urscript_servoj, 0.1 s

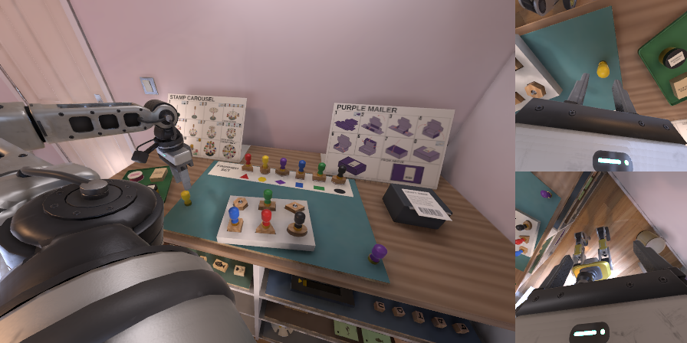R joints 155 40 -109 103 -37 104 -118, 301 -160 394, 0 0 -100, 0 -100 0, 110. L joints 73 124 -79 116 -83 82 1, 188 537 108, 0 0 -100, -15 99 0, 43. Torso joints 410. Base. Head 50 35. Camera 96 67 441, 53 63 -57, 76 -64 0
servoj([2.7012, 0.6909, -1.9055, 1.8020, -0.6544, 1.8068, -2.0677]) # right
rq_move(0) # right
servoj([1.2664, 2.1654, -1.3849, 2.0235, -1.4444, 1.4350, 0.0144]) # left
rq_move(155) # left
set_torso([0.410])
set_base([0.000, 0.000, 0.0000])
set_head([0.8707, 0.6107])

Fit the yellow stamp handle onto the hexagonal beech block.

servoj([1.2550, 2.1674, -1.4338, 2.0153, -1.4614, 1.3804, 0.0685]) # left
